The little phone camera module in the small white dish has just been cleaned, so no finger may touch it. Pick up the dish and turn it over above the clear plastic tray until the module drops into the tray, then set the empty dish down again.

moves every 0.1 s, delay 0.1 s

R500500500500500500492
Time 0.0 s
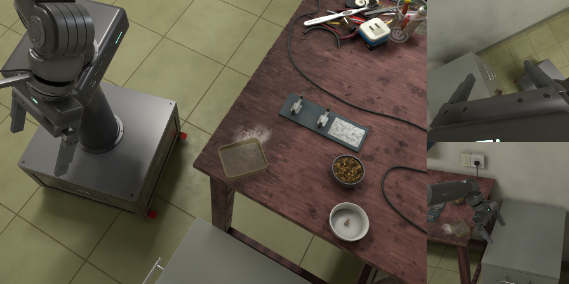C563 R426656327461583459426498567110e400584436

R503501500
R509502500499499500484
R520505500499496500500
R531509500498494499488
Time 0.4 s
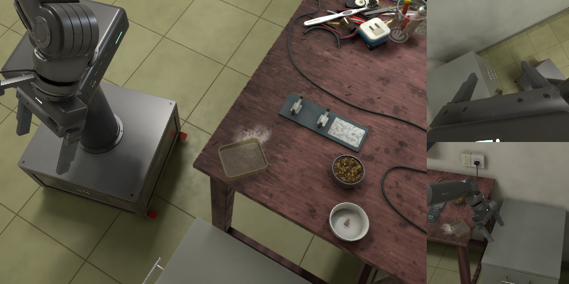C563 R428657327461582458425499567094e400584435

R542513500497493499500
R549515500496492499492
R553516500496491499500
R554516500496490498493
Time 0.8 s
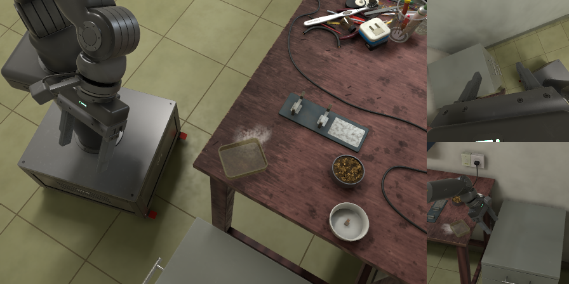C563 R446662327467581451419502558078e404584431

R554517500496489498500
R554517500495489499492
R554517500495490499500
R555517499495489498492
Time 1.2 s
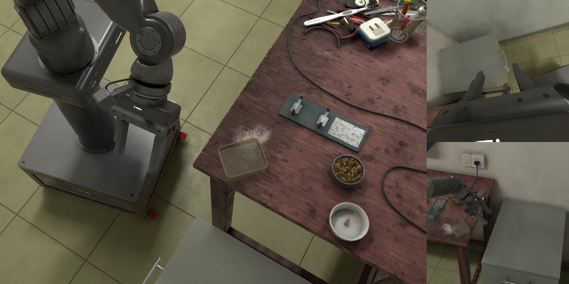C563 R468669327476578442411507545063e411586424

R554517499495489498500
R554517499495488498492
R554518498495488498500
R553518498495487498493
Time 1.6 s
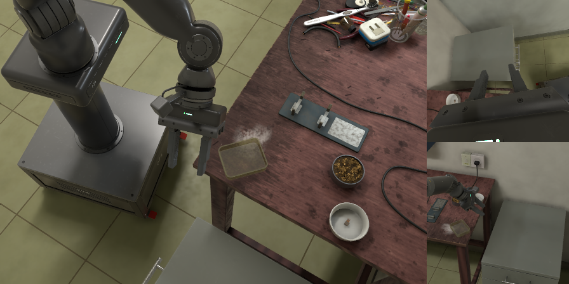C563 R491677326488574434405511530047e421590417

R553518498494487498500e525513483
R553518499494487498492
R553519498494486498500
R553518498494485498492
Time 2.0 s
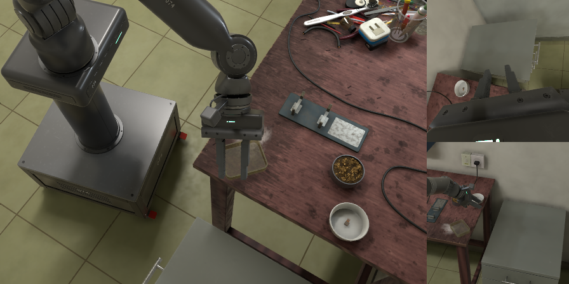C563 R513684326502569427402515512032e432595410

R551518496493484498500
R551519497493484498500
R549520496493484498500
R548520496493483498500
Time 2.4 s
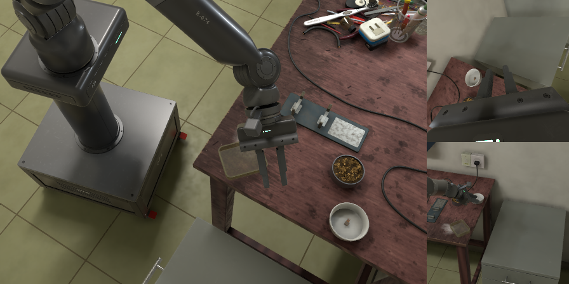C563 R535693324520561424402517488024e444603405

R546521494493484498500e525523487
R547524493494487498500e527527485
R542526490496491498500
R536526490
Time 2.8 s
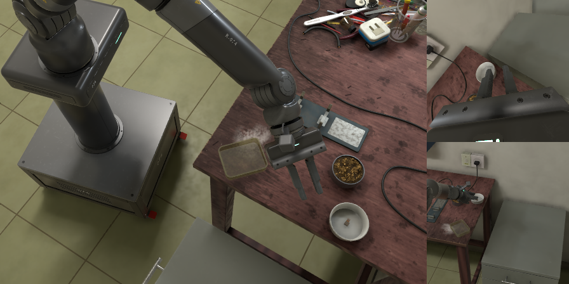C563 R554702322537554425407518467024e455612400

R524522488
R514516491499500500500
R506508494
hold
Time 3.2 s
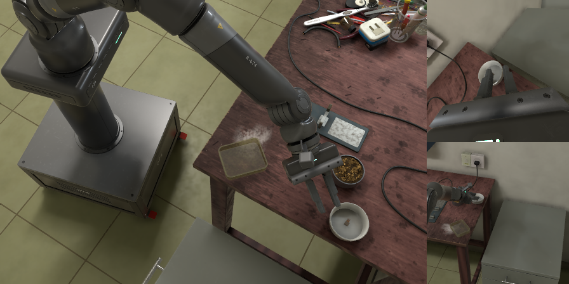C563 R563711318539553425408518465024e464623396

hold
hold
R500500499
R500503497
R501507494
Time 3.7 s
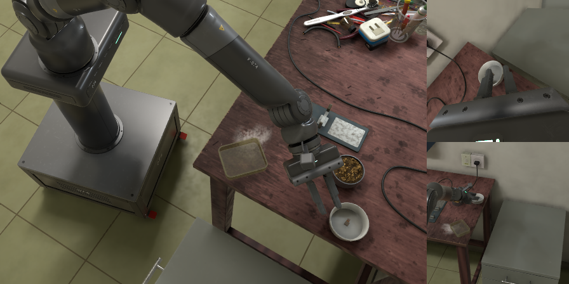C563 R563711317539553424408518465024e464624396

R504514490
R506520487
R508523486
R508520487
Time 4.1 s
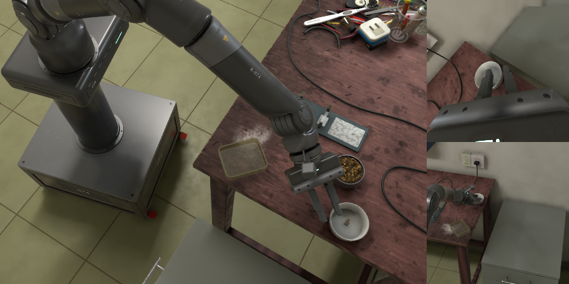C563 R565716314539553425408517465024e467629393

R507517489
R505513491500500499494
R504509494
R503505497
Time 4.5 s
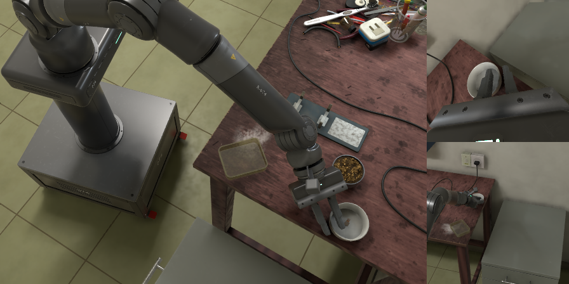C563 R568724309539553424408518465024e471636390

R501503499
R500501500500500500494
R500499500
R500499500500500500496
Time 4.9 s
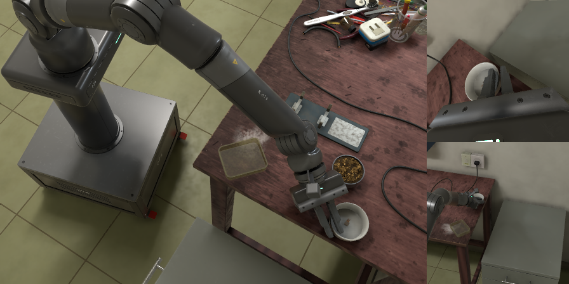C563 R568725308539553424408518465012e471638390

hold
R500500500500500500497
R500499500
R500496500
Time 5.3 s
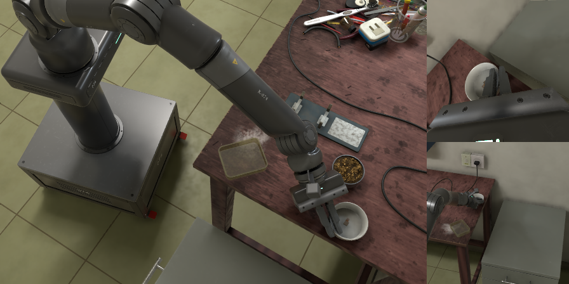C563 R568725308539553425408518465008e471638390

R499492501e495495498
R495485503500499500500
R489478505500497501500
R480474510501494504500
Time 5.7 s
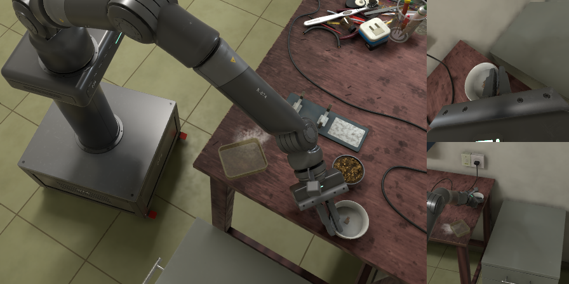C563 R568722309539553425408518465008e470635390

R470474514501492508500
R463477518501491512500
R460482520501492514500
R458487521501492515500
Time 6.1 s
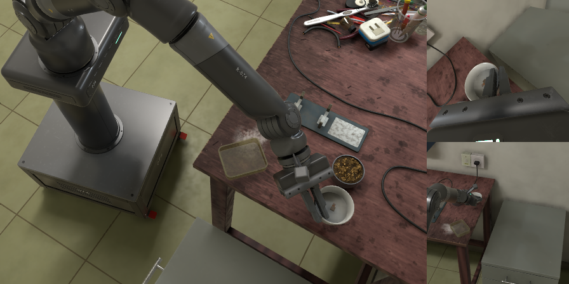C563 R557712314541558429411509456008e459621394

R457490523501492515500e469470511
R456492523500492515500
R454494523500492514500
R455496525500492514500
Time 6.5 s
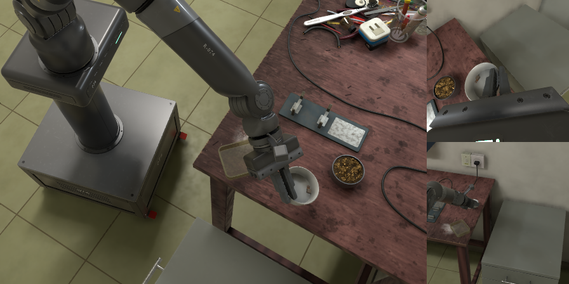C563 R539707323536566434416491446008e447608399

R454497524499493514500
R455498525498493515500
R455499524498493515500
R459500522498493514500
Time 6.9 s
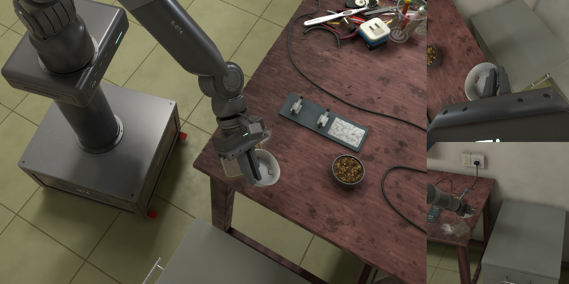C563 R520706333529572437426475437008e436598407

R465501519498494512500
R475501513499495508500
R485501508499497505500
R493501503
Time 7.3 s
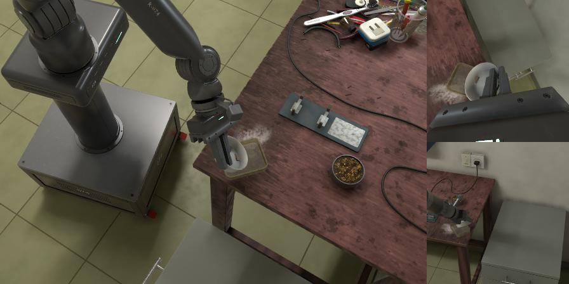C563 R506706341523574437438462432008e429593413

R498501502
hold
hold
R501499500500500502500
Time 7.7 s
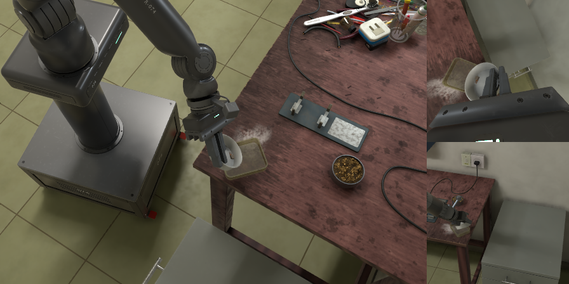C563 R504706342522574437439460432008e428593414

R501498500499500505500
R503498501498499509500
R504499501497498512500
R506499501496498515500
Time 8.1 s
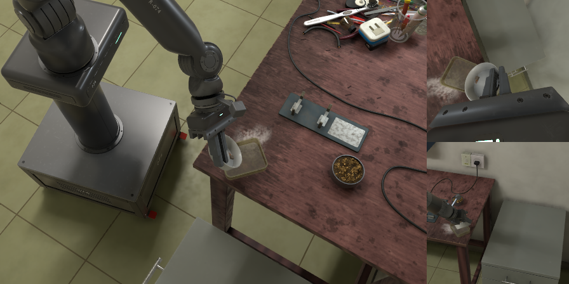C563 R505706342516575436443454432008e429593414

R506499502495498517500
R506501502495498518500
R506501502495498518500
R507500502495498518500
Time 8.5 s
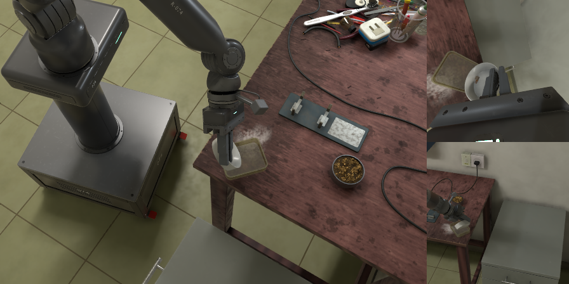C563 R508706343500573431459437434008e436597412

R508500503494498518500
R509500503494498518500e523515494
R510499503494498518500
R510499503494498518500
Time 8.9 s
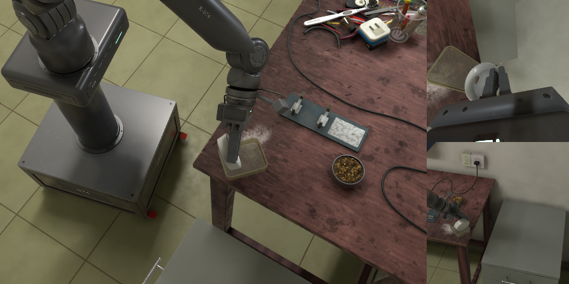C563 R511706344484565426479424438008e445602409

R511501504493498518500
R510503504493498517500
R510503504493498517500
R511502503493498518500
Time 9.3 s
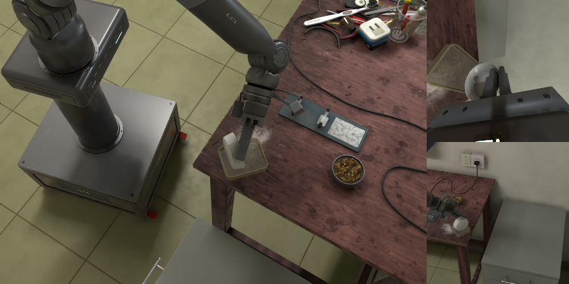C563 R515707346472552420501416445008e456609409

R511503504493498518500
R511502504493498518500
R510502504493498517500
R509501504494498515500
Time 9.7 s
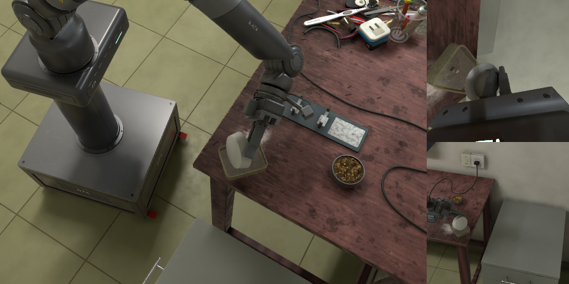C563 R520708347463536414525415454008e467618410

R508501504495498513500
R505501502496499510500
R504501502497499507500
hold
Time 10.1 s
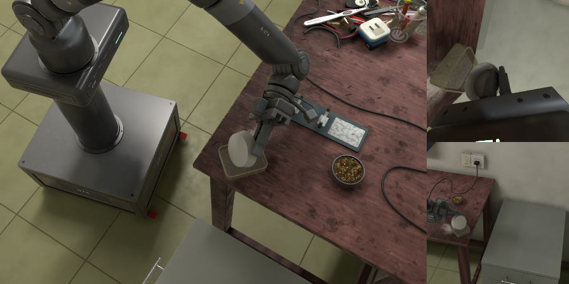C563 R523708348460523412540418460008e474625413

hold
hold
R500498500500500498500
R499496500500500496500
R499492499501501491500
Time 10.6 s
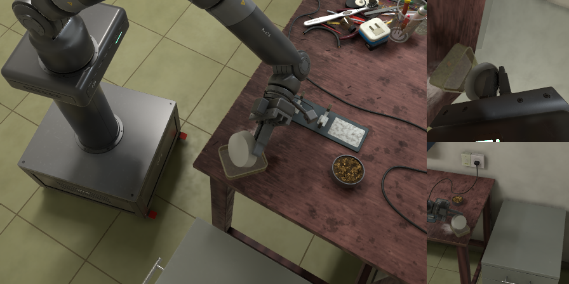C563 R523708348460522411541418461008e475626413

R499489497502503488500
R501487495502503484500
R503488493502503482500
R506489492502503481500e486488493
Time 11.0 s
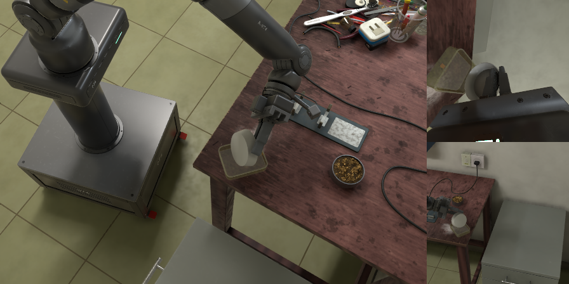C563 R523704347461530413526413458008e471621412

R508491489502503481500e488491491
R511492487502504481500
R513494486502504481500
R516496485502503482500
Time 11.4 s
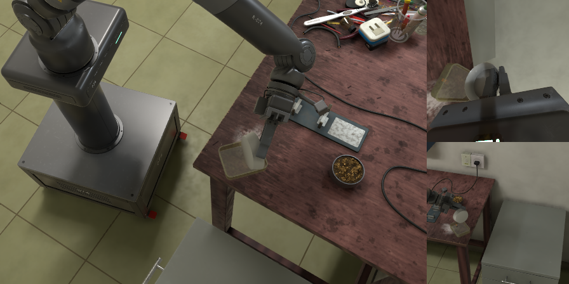C563 R526701343467542416499410455008e465617410

R517497484502503482500
R519499483502503481500
R520500482502503481500
R521502481502503481500
